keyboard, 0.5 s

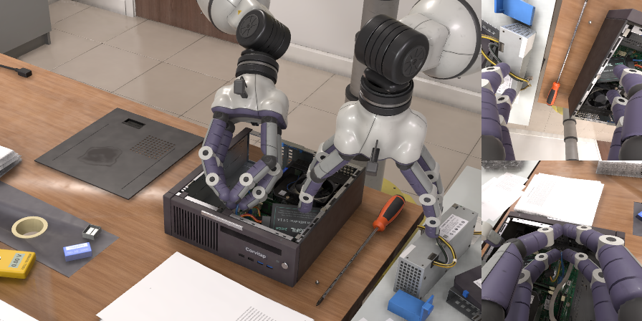R 8 827 1139, -15 64 -75, -96 7 26, 0, tips 29 -8 235, 29 12 236, -29 13 236, -29 -15 236. L 255 803 1086, 4 99 15, -96 0 28, 202, tips 29 116 235, 29 -115 234, -29 -116 235, -29 115 235. Camera 930, 1 55 84, 100 -2 0

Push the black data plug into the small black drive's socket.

R> a1 r2 s2 thumb 0 5 -2 index 0 -7 -3 middle 0 -8 -3 ring 0 7 -3
